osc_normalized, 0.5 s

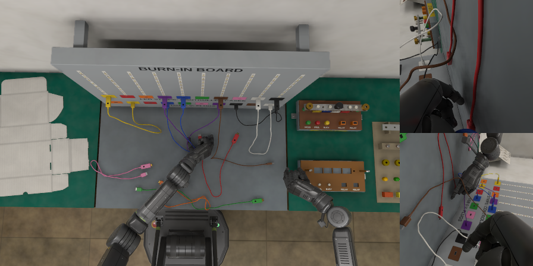R 408 -424 163, 81 0 -59, 0 100 0, 16, tips 15 25 124, 15 69 125, 6 43 74, -10 40 66, -21 39 59. L 541 -72 8, 81 11 -58, -14 99 0, 57, tips 12 2 124, 13 -97 125, 6 -44 74, -10 -40 66, -21 -39 59. Base. Camera 402 -62 1275, 13 -1 -99, 1 -100 1

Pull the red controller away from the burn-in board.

[0.002, -0.001, -0.001, 0.000, 0.000, 0.000, 0.66, 0.000, 0.000, 0.000, 0.000, 0.000, 0.000, 0.000, 0.000, 0.000, 0.000, 0.000, 0.000, 0.000, 0.000, 0.000, -0.052, -0.002, 0.039, 0.000, 0.000, 0.000, 0.37, 0.002, -0.091, -0.003, 0.000, 0.092, -0.001, 0.001, -0.004, -0.036, 0.000, 0.000, -0.029, 0.008, -0.001, -0.037, 0.000, 0.000, 0.000]
